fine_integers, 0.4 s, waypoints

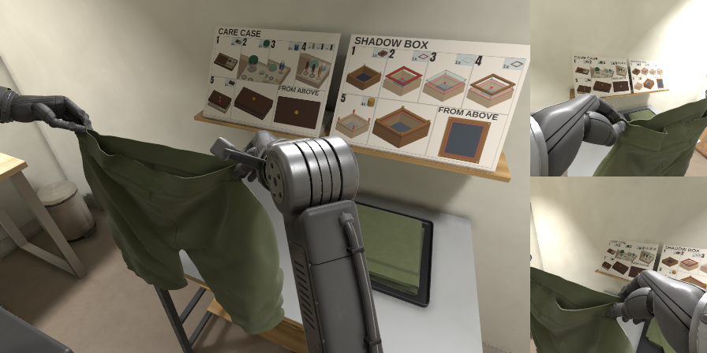R 398 -271 511, 8 66 -75, 96 14 23, 0, tips 14 35 106, 19 45 106, 3 40 107, -10 38 102, -24 40 92. L 396 79 510, -1 -75 -66, -99 12 -12, 0, tips 18 -47 99, 18 -55 106, 4 -47 104, -11 -44 102, -23 -46 92. Base. Camera 71 -469 782, 72 34 -60, 40 -91 -3
39791,-27130,51055,-16327,-20675,-8588,0,1422,3512,10555,1896,4498,10638,304,3999,10655,-1026,3801,10172,-2355,4022,9207,39635,7864,51030,15822,-18812,8358,0,1816,-4684,9859,1812,-5454,10637,433,-4668,10386,-1082,-4405,10223,-2336,-4600,9194,0,0,0

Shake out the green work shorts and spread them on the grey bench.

39459,-28179,44603,-15936,-21278,-6735,0,2084,8278,7092,1391,1503,8908,491,2433,9582,-1021,3875,10257,-2334,4097,9200,39244,6987,44578,15647,-19671,6821,0,1922,-7195,7834,1609,-2510,9243,399,-3817,9936,-1082,-4401,10224,-2334,-4597,9195,17,1,0
